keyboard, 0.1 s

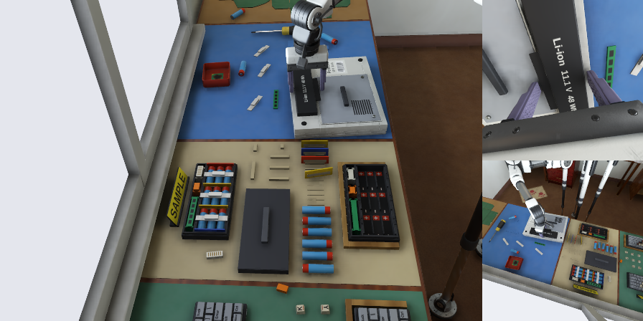R 122 866 1188, 1 100 -1, -100 1 1, 77. Base. Camera 1679, -5 69 72, 100 8 0

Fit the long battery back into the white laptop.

> r2 w1
